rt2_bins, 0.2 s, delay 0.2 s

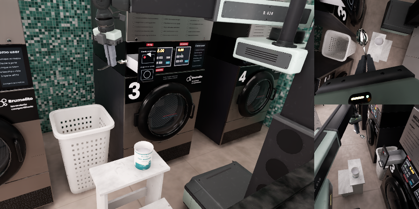R 356 728 1075, 14 -20 -97, -88 -46 -3, 7. Camera -522 1054 1331, 75 -50 -43, -52 -85 8

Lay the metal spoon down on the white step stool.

0 117 132 129 127 128 128 254
